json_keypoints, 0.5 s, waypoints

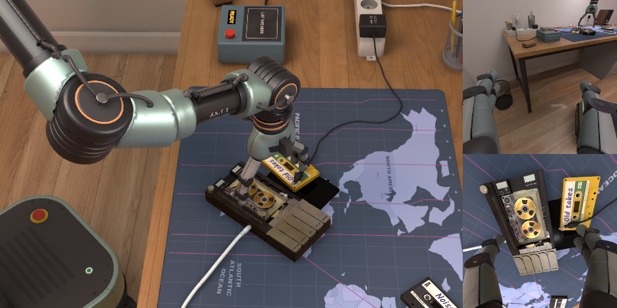R 361 -562 72, 1 0 -100, 100 -5 1, 115, tips 0 -67 146, 12 66 147, -12 65 147. L 503 354 78, 33 -90 -28, -94 -33 -4, 126, tips 0 75 145, 12 -74 147, -12 -74 147. Camera -250 -1206 1137, 42 52 -75, 75 -66 -4
{"right": {"points": [359.5, -562.4, 192.2, 293.3, -558.6, 71.5, 428.3, -565.1, 72.9], "thumb": [0.0, -67.0, 146.2], "index": [11.5, 65.6, 147.3], "middle": [-11.5, 64.9, 146.8]}, "left": {"points": [463.3, 462.9, 111.6, 433.8, 330.4, 75.2, 571.6, 378.5, 81.6], "thumb": [0.0, 75.1, 145.4], "index": [11.5, -74.1, 146.5], "middle": [-11.5, -74.1, 146.5]}}

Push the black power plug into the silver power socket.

{"right": {"points": [377.4, -563.4, 188.4, 333.2, -542.0, 67.6, 427.7, -580.3, 69.3], "thumb": [0.0, -53.3, 145.3], "index": [11.5, 45.0, 146.3], "middle": [-11.5, 42.4, 144.2]}, "left": {"points": [463.3, 462.9, 111.4, 433.9, 330.5, 75.1, 571.7, 378.6, 81.6]}}
